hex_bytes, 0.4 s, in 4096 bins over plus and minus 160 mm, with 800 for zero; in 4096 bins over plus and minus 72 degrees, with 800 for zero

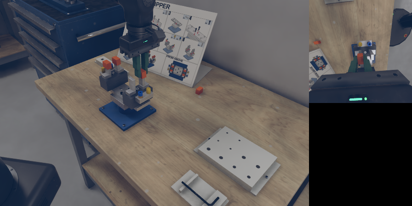R -43 395 645, 0 100 0, -74 0 -68, 16. Base. Camera 1386, 0 63 78, 100 1 0

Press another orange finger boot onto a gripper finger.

8058078BD800800800FFA800800800
